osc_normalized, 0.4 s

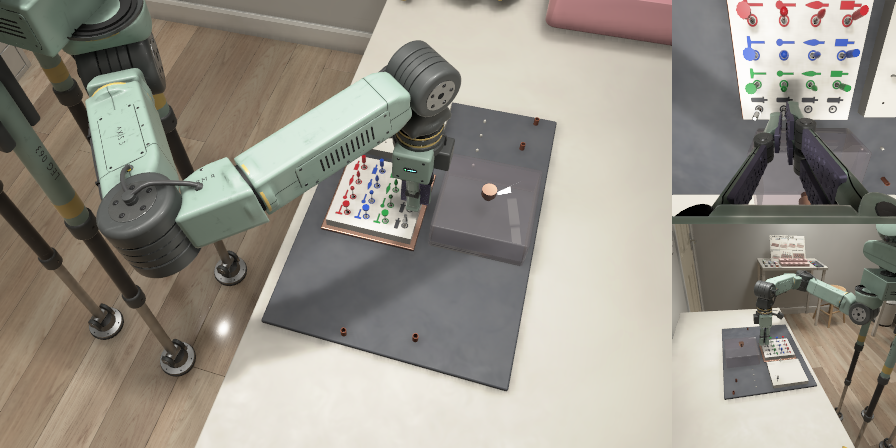R 697 17 844, 0 0 -100, -9 100 0, 4. Base. Camera 856 -524 1628, -27 48 -83, 92 40 -6

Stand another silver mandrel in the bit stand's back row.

[0.000, 0.000, -0.002, 0.000, 0.000, 0.000, 0.71, 0.000, 0.000, 0.000]
